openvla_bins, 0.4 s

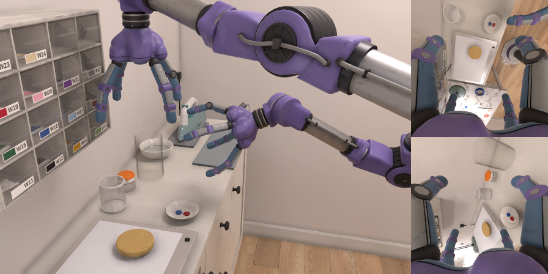R -13 14 1162, -90 35 26, 29 93 -24, 184, tips 0 -102 179, 102 0 179, 0 102 179, -101 0 179. L -153 -78 899, 0 92 40, 71 -28 64, 195, tips 0 110 179, 110 0 179, 0 -110 179, -110 0 179. Camera 693, 0 -92 -39

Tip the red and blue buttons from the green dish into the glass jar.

94 174 115 102 155 94 240 128 128 128 128 128 128 128 128 128 128 128 128 128 128 128 128 128 128 255 128 128 128 128 128 128 128 128 128 128 128 128
